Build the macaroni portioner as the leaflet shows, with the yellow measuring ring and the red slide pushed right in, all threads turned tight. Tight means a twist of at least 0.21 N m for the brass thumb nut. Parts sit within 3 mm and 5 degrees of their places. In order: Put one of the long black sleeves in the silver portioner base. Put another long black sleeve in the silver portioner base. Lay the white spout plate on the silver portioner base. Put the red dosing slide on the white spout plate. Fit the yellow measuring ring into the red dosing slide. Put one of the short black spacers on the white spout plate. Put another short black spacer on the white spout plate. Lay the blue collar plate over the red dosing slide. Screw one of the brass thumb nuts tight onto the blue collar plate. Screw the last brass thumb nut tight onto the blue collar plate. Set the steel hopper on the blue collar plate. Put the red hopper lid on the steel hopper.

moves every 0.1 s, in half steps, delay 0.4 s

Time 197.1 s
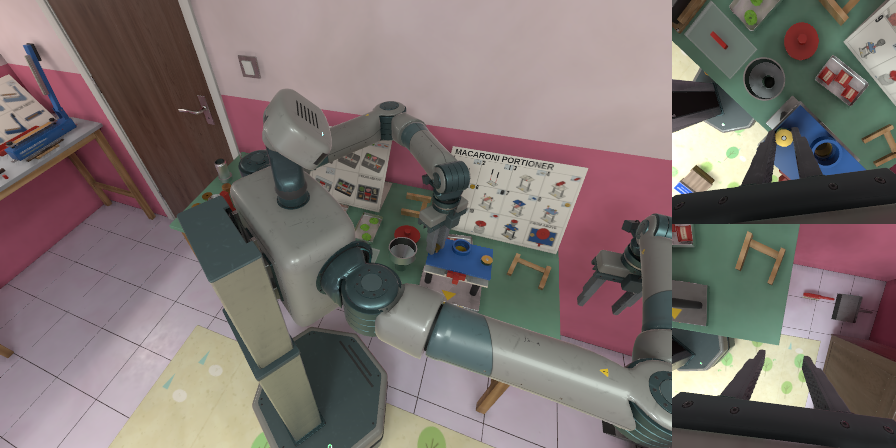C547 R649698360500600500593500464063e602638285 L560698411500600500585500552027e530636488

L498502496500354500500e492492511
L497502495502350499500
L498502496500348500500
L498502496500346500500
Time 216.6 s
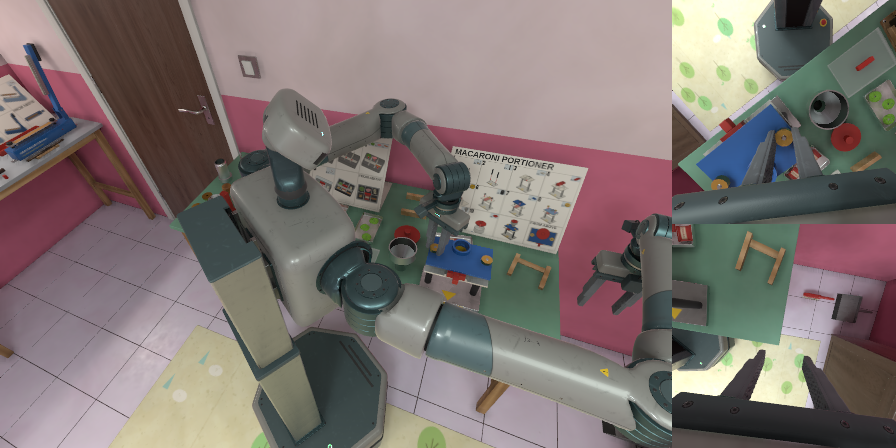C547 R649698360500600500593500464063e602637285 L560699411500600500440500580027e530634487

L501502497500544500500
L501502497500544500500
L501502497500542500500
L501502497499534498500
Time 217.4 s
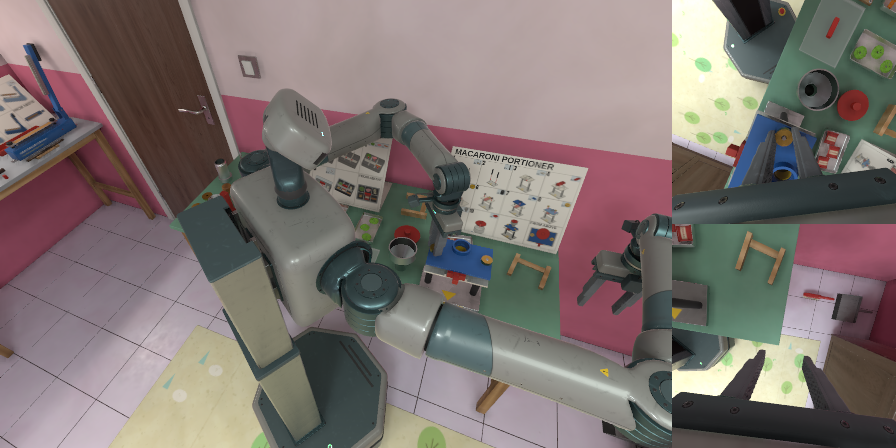C547 R649698360500600500593500464063e602637285 L560699411500600500484500599027e530634487

L499502498500490500500
hold
hold
hold
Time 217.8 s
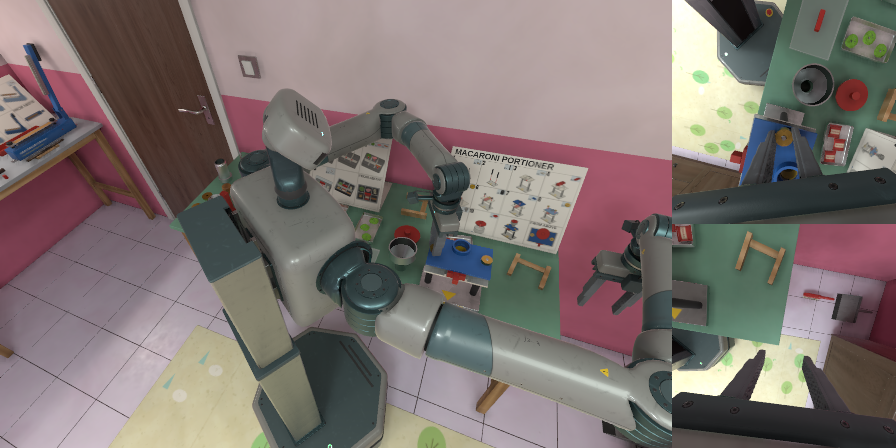C547 R649698360500600500593500464063e602637285 L560699411500600500497500600027e530635487

L499502498500506500500
L499502498500514500500
L499502498500520500500
L499502498500524500500
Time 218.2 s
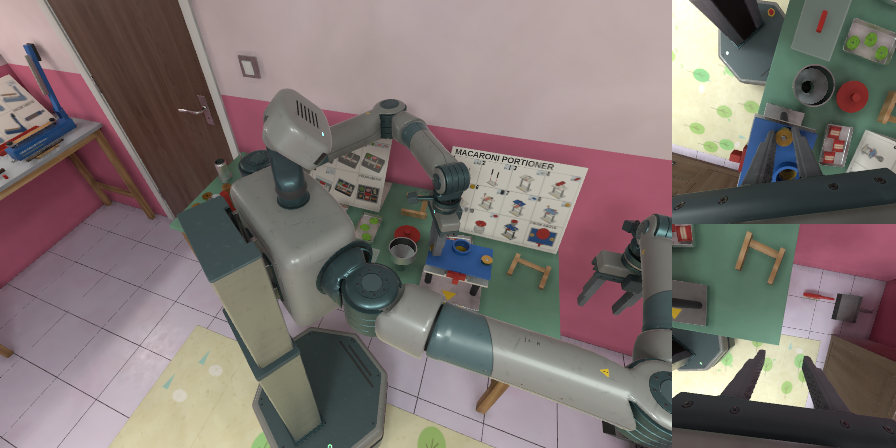C547 R649698360500600500593500464063e602637285 L560699411500600500493500600027e530635487

hold
L499502498500512500500
hold
hold
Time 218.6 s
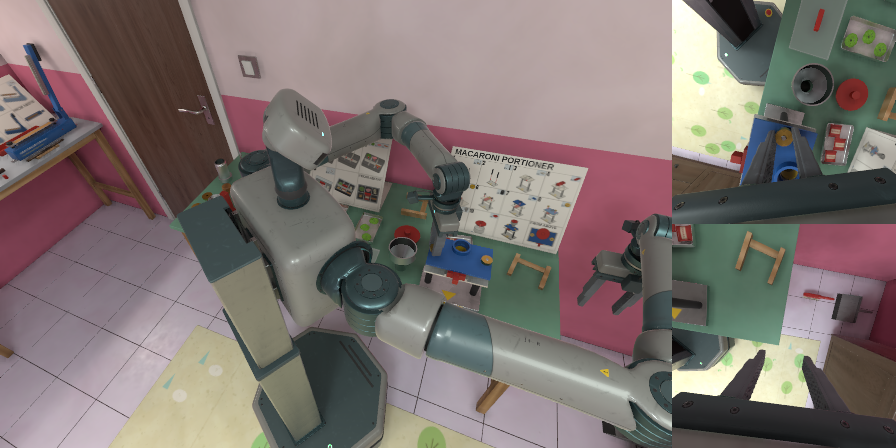C547 R649698360500600500593500464063e602637285 L560699411500600500499500600027e530635488

hold
L499500498502502499540
L499500498502502499540
L500500496500502500540
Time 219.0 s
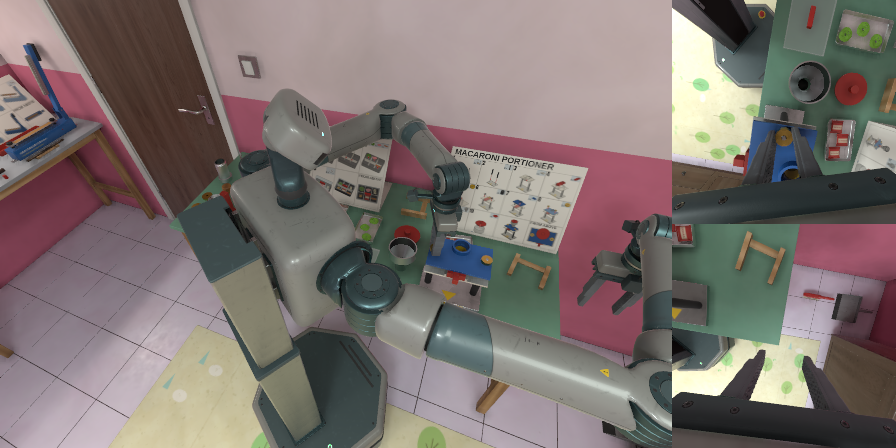C547 R649698360500600500593500464063e602637285 L560699411500600500505500600027e530635488

R498502496 L499502494500502500540
L499502494500500500540
L498502496500500500516
hold
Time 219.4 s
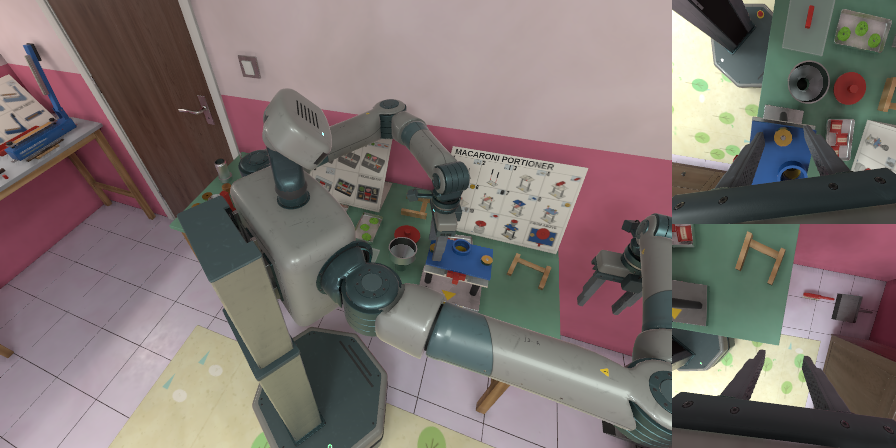C547 R649698360500600500593500464063e602637286 L560699412500600500506500600067e530635488

hold
hold
hold
L500498496
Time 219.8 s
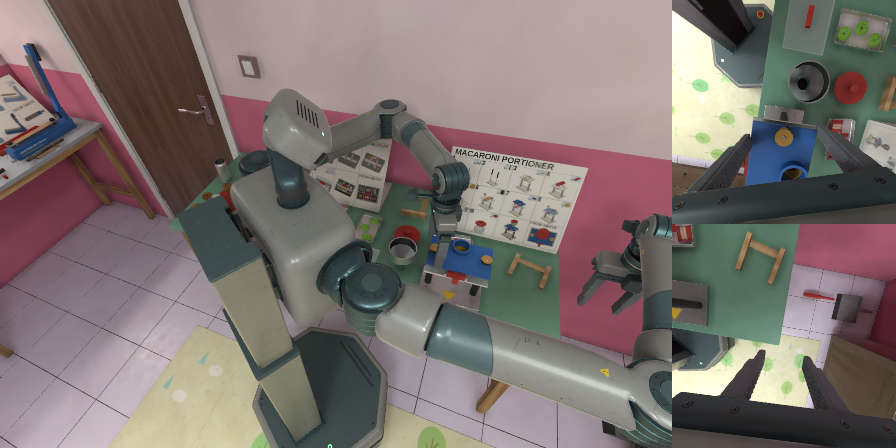C547 R649698360500600500593500464063e602637285 L560699411500600500506500600112e530635487

L497484499
L489470506
L466470529
L440484552
L424518570
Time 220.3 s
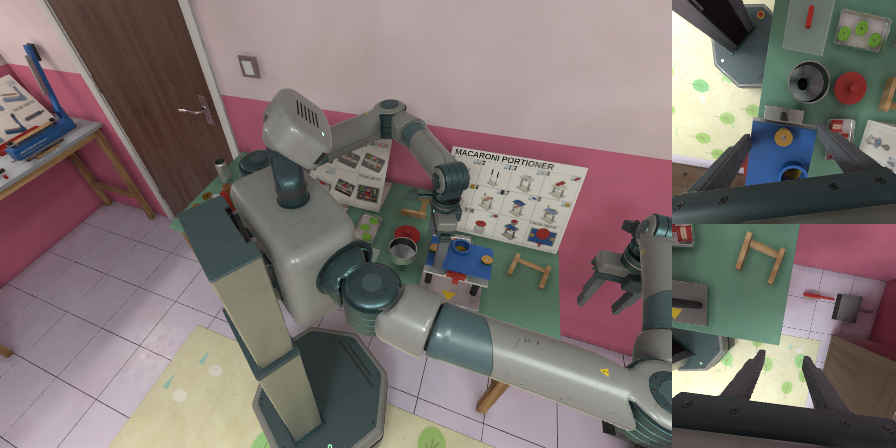C547 R649698360500600500593500464063e602637285 L560698411500600500506500600112e530635488

L419554573
L425584564
L437596552
L455588535
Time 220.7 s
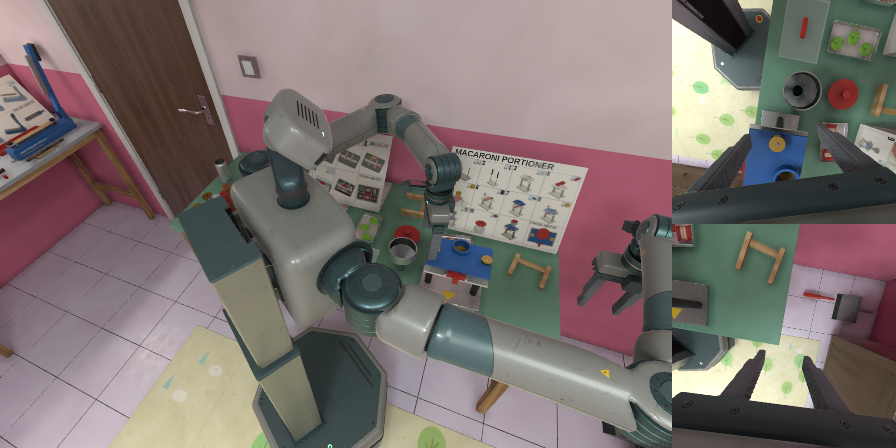C547 R649698360500600500593500464063e602637285 L554695417500600500506500600112e527633492

L473568521
L485544510
hold
hold
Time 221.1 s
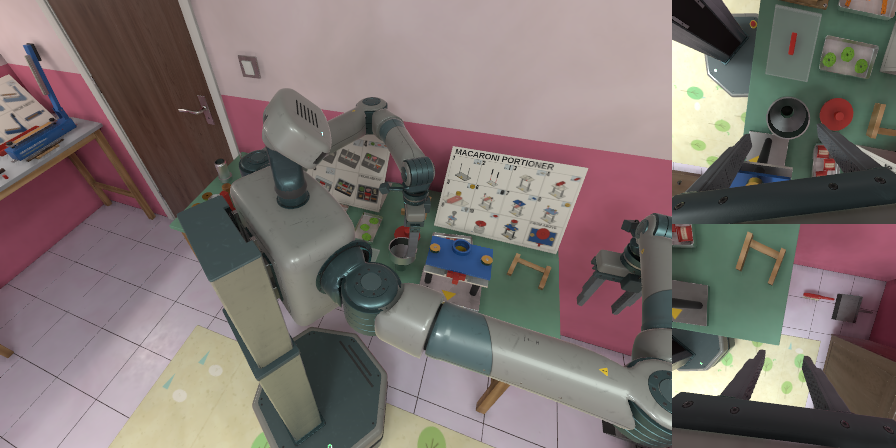C547 R649698360500600500593500464063e602637285 L543707427500600500506500600112e517640504

hold
hold
hold
hold
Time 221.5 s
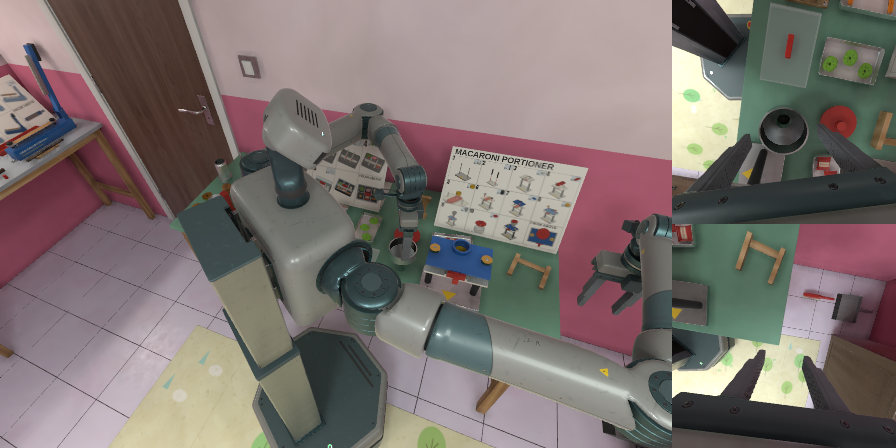C547 R649698360500600500593500464063e602638285 L540714430500600500506500600112e514647507

hold
L498502496
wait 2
L497514495
L499528494
L499540494
L500546496
L498546496
L498542496
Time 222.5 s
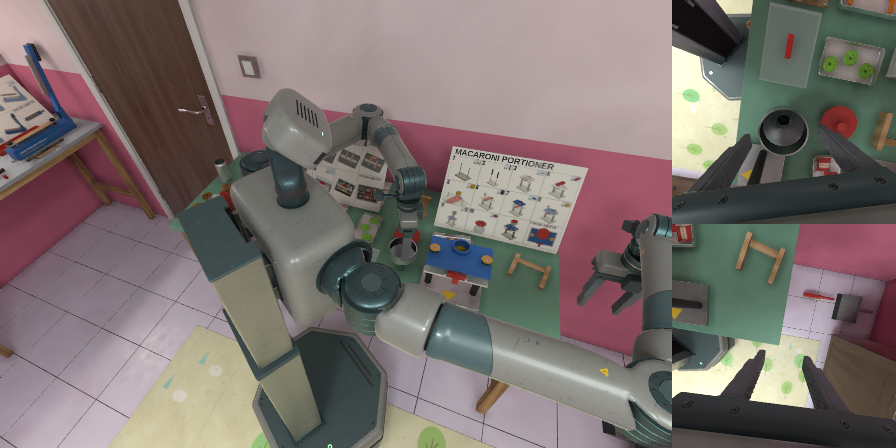C547 R649698360500600500593500464063e602637285 L540715430500600500506500600112e514647507

L498528496
hold
hold
hold
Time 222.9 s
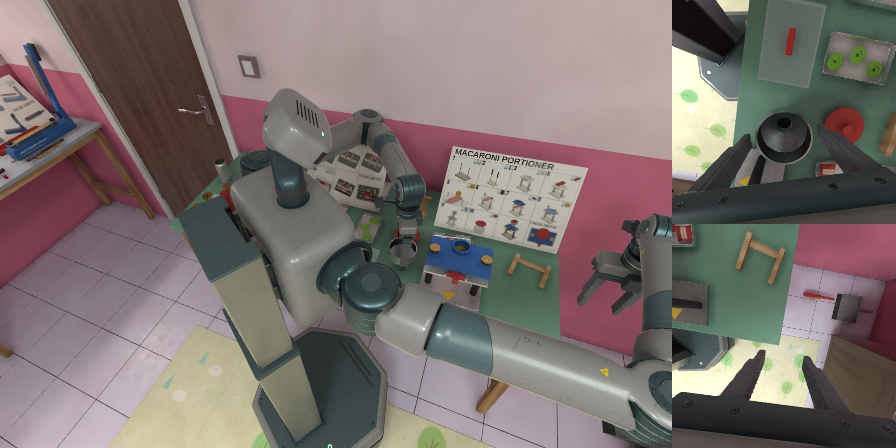C547 R649698360500600500593500464063e602638285 L540722429500600500506500600112e514652507

hold
L499502498500500500460
L499502498500500500460
L499502498500500500460
L500502496502500499490
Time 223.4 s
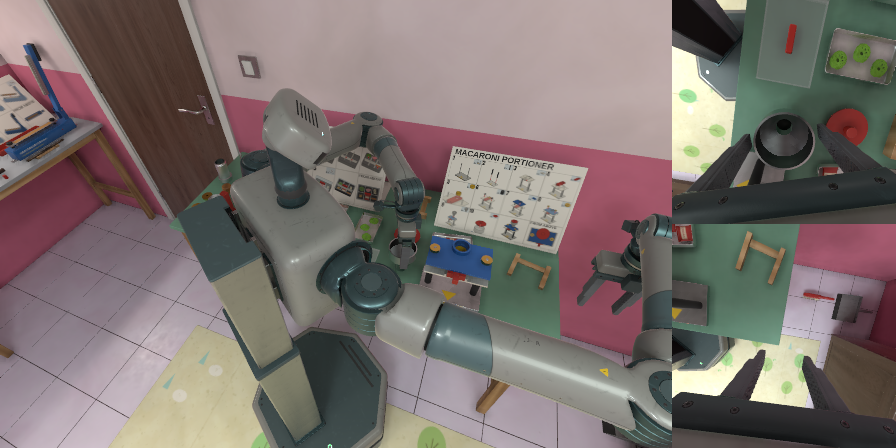C547 R649698360500600500593500464063e602637285 L540724429500600500506500600112e513655507

L500502496502500499490
L500502496500500500490
L500502496500500500500
hold
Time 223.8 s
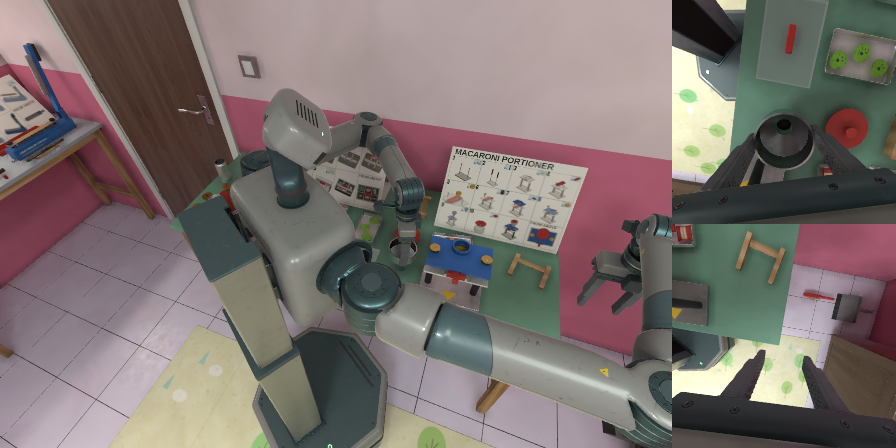C547 R649698360500600500593500464063e602637285 L540724430500600500506500600091e513655507

L498494496
L498478496
L501452497
L504426495
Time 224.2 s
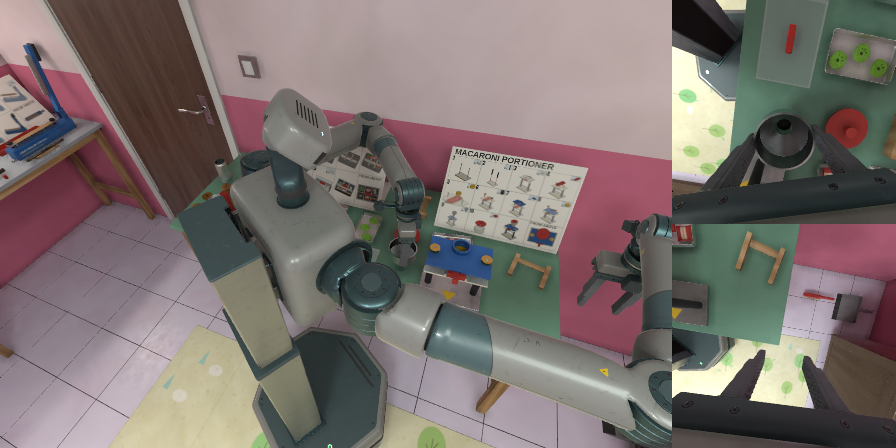C547 R649698360500600500593500464063e602638285 L540724430500600500506500600091e513655507

L510400490
L519380485
L526370481e505404497
L530364480
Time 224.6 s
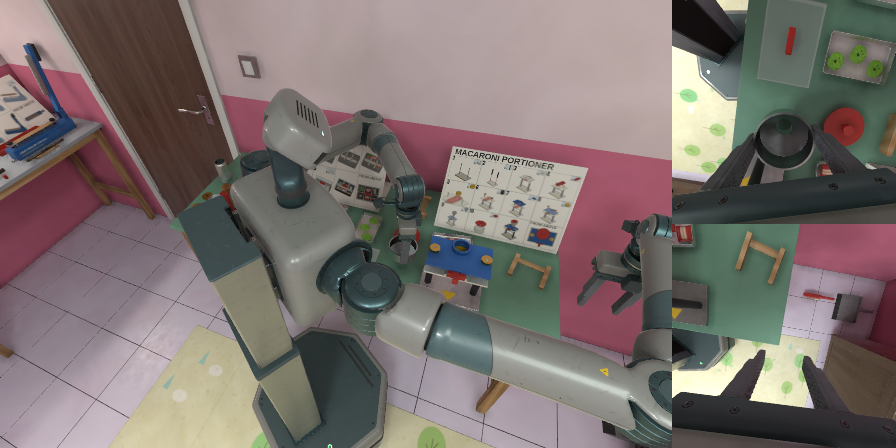C547 R649698360500600500593500464063e602638285 L540718430500600500506500600091e514650507

L534364479
L538364478
L549374472
L564390464
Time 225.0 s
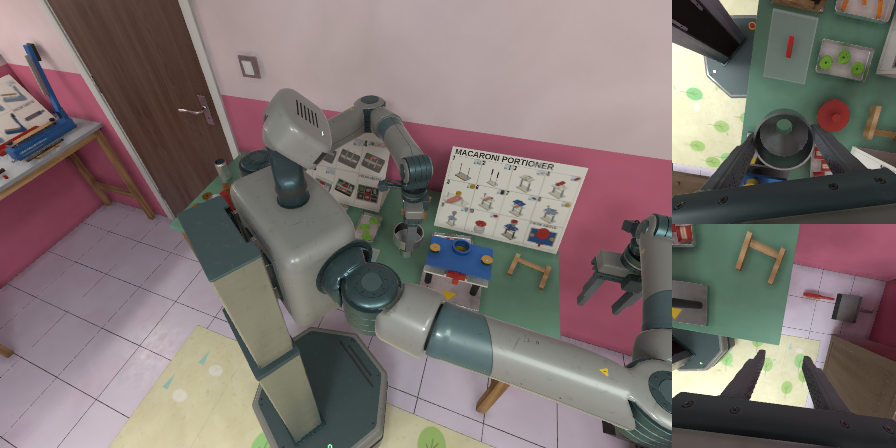C547 R649698360500600500593500464063e602637285 L543701428500600500506500600091e516640505

L586418452
L606450444
L616480441
L617496443e547506427
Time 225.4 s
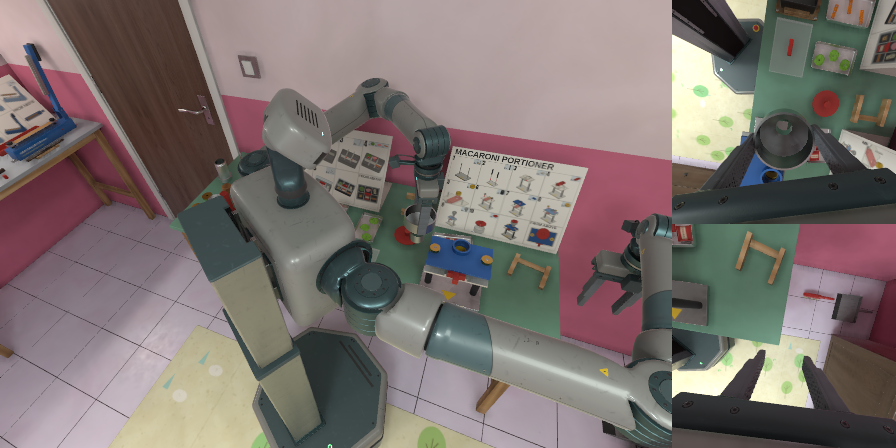C547 R649697360500600500593500464063e602637285 L552678424500600500506500600091e520621499

L601510451e537512442
L572520464e525516462
L542524478e512518484
L520518487
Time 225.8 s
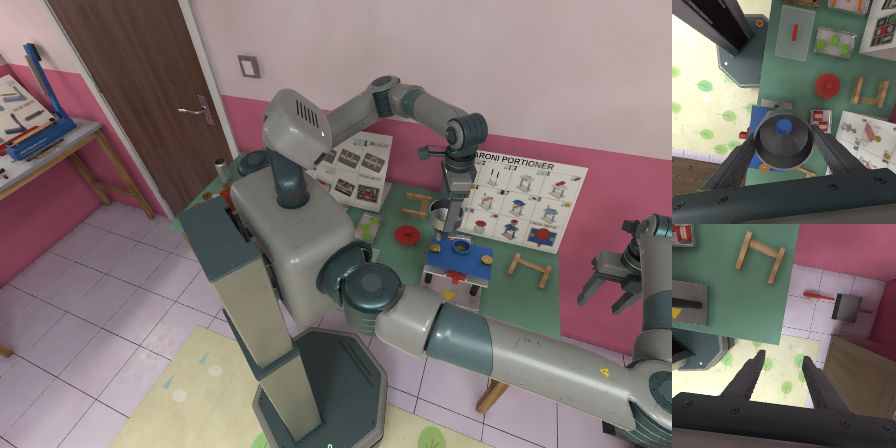C547 R649698360500600500593500464063e602637285 L567671417499600500506500600091e526618489

hold
hold
hold
hold
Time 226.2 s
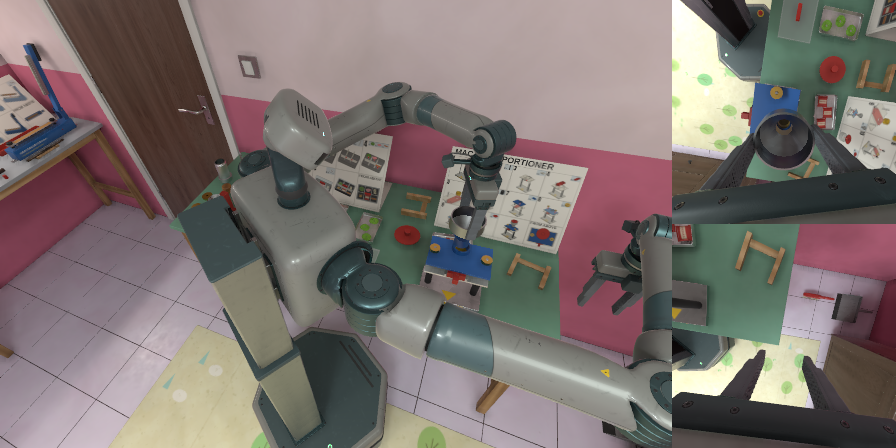C547 R649698360500600500593500464063e602637285 L578674412500600500506500600091e532618479

L500504496
L500508496
L500514496
L500516496
L500516496
L500516496
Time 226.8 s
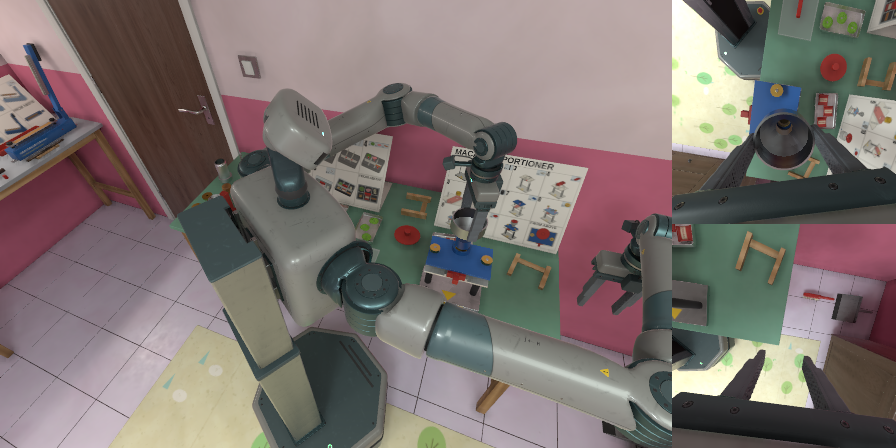C547 R649698360500600500593500464063e602637285 L579675411500600500506500600091e532619479

L500516496
L498516496
L498516496
L498514496
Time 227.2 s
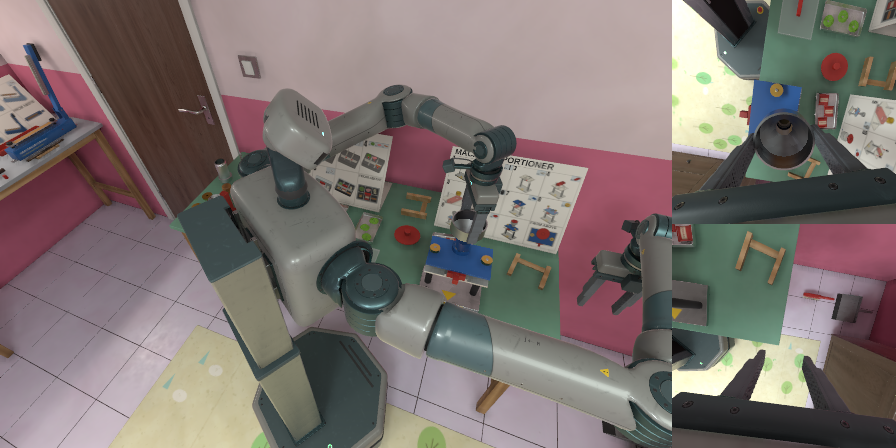C547 R649698360500600500593500464063e602637285 L579677411500600500506500600091e533621479

hold
hold
L501504497500500500511
hold
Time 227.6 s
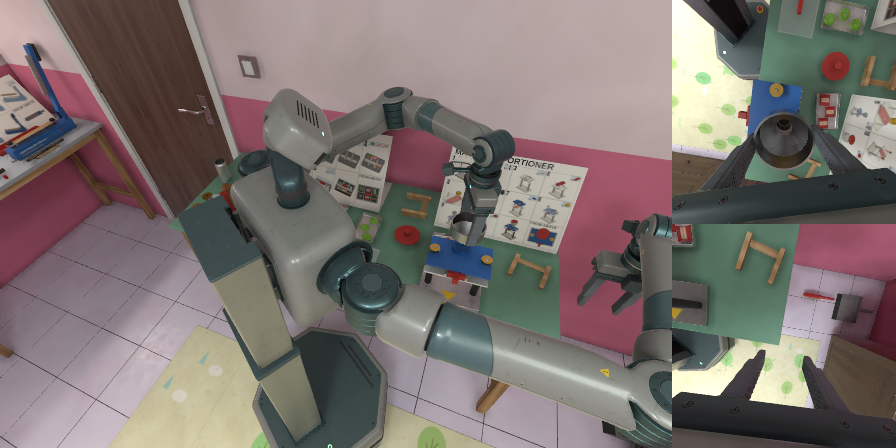C547 R649698360500600500593500464063e602637285 L579679411500600500506500600091e533622479

hold
hold
L498502496
hold
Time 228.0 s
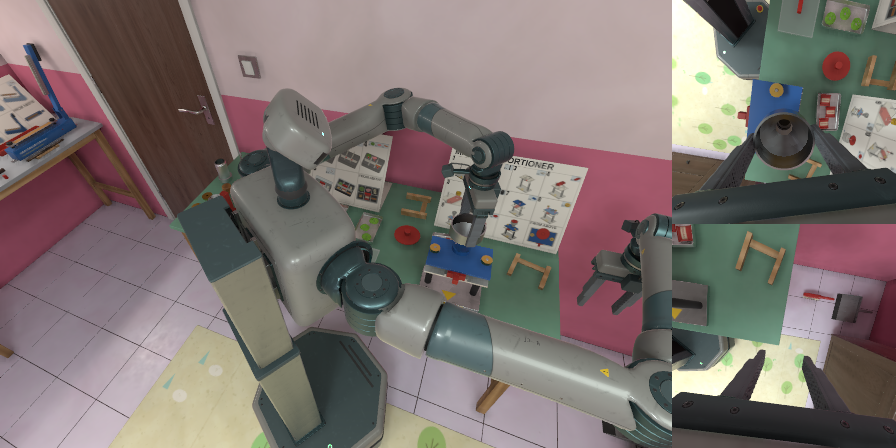C547 R649698360500600500593500464063e602637285 L579680411500600500506500600093e533623479

hold
L498488496
L499472498
L493448508
L483430527
L466438556e459470563
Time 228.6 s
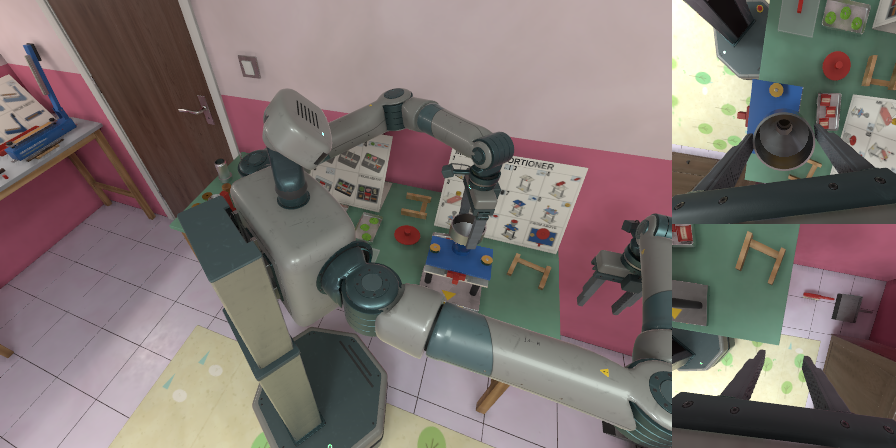C547 R649698360500600500593500464063e602637285 L579680411500600500506500600102e533623479

L451460587e440484593
L441488606
L437508615
L440540604
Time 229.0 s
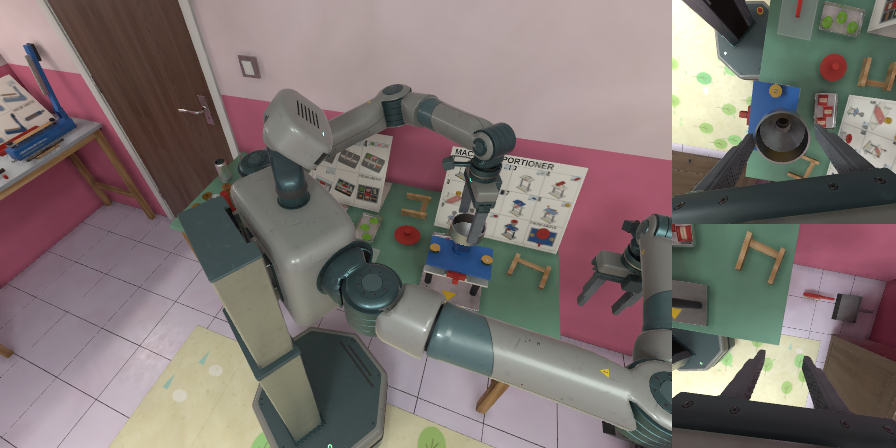C547 R649698360500600500593500464063e602637285 L578674413500600500506500600102e532619480

L448572589
L457600573
L463616563e444580570
L466622556
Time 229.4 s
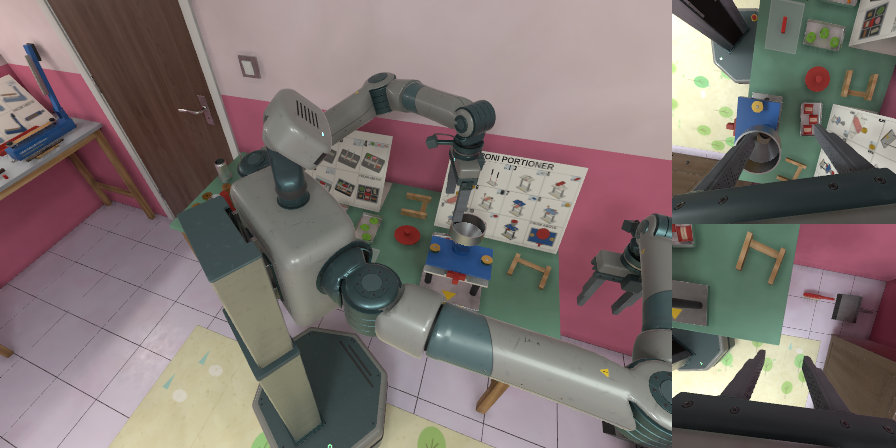C547 R649698360500600500593500464063e602638285 L570669429501600500506500600102e522617495

L466624556
L466626555
L466626555
L467626554
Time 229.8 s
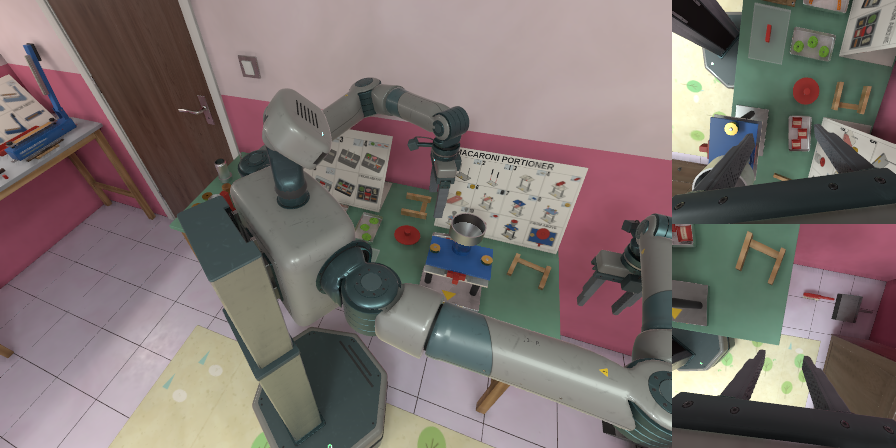C547 R649698360500600500593500464063e602638285 L563683442501600500506500600102e513627508

L467624554
L468622551
L471616547
L477598537
